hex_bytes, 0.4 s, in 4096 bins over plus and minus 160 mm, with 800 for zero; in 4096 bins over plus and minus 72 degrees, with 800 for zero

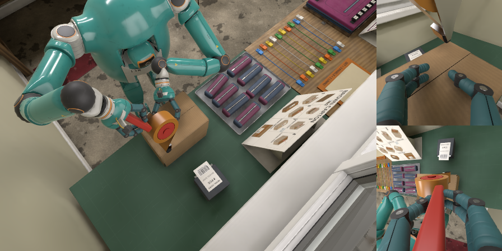R -167 660 277, 39 92 10, -65 35 -67, 16, tips 0 -18 145, 12 15 146, -12 15 146. L -107 885 380, 12 48 -87, -98 17 -4, 36, tips 0 26 145, 12 -27 146, -12 -28 147. Base. Camera 1096, -2 93 38, 100 2 0

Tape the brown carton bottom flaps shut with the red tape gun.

8873999AB81F7B381AFD5800800800800800800800800800800800800800800800B34800800800800800800800800800800800800
